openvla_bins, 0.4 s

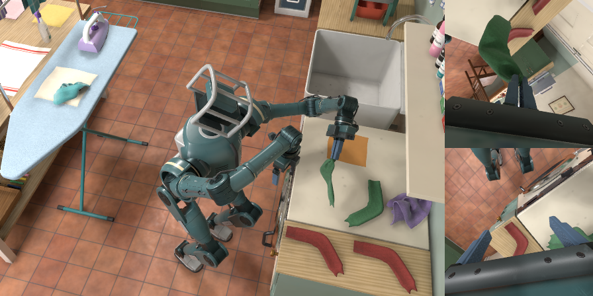R 233 89 1647, 0 61 79, 61 -62 49, 110. L 433 32 1677, -24 97 -2, 44 9 -89, 5. Base. Camera 2458, 0 -61 -79

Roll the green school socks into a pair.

128 128 128 128 128 128 255 137 127 116 116 181 124 13 128 128 128
